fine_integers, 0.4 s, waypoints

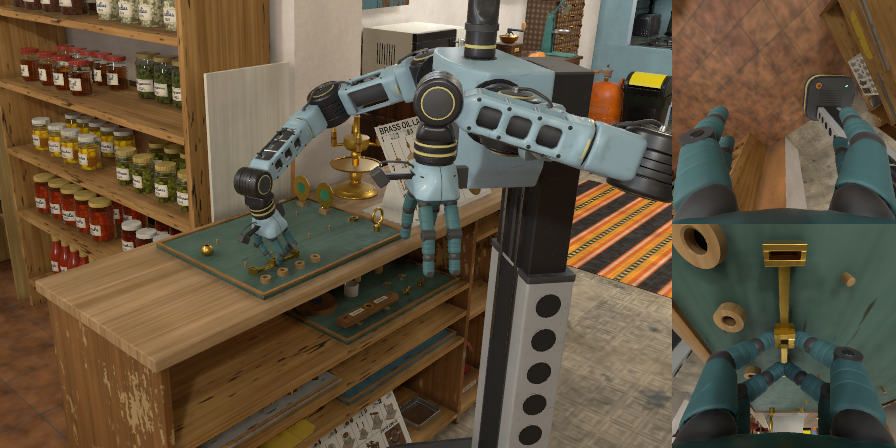R 432 -238 33, -28 -23 -93, 64 -77 0, 13, tips 18 -14 129, 19 15 130, -19 5 126, -19 -5 126. L 264 430 335, 0 0 -100, 0 -100 0, 112, tips 19 66 131, 19 -66 131, -19 -66 131, -19 66 131. Base. Camera 552 1350 751, -15 -92 -37, -99 16 1
43244,-23839,3340,27965,10046,-5192,1274,1831,-1385,12905,1857,1509,13005,-1857,471,12637,-1857,-489,12631,26353,42954,33485,31408,4,-37,11170,1857,6610,13104,1857,-6610,13103,-1857,-6610,13103,-1857,6612,13102,0,0,0

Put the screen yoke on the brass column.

43281,-23873,8031,27968,10046,-5180,0,1835,1174,11529,1857,-2397,10301,-1857,-2312,10602,-1857,2295,10598,26343,42953,33485,31415,4,-20,11170,1857,6611,13104,1857,-6610,13103,-1857,-6610,13103,-1857,6615,13101,-1,-4,-4
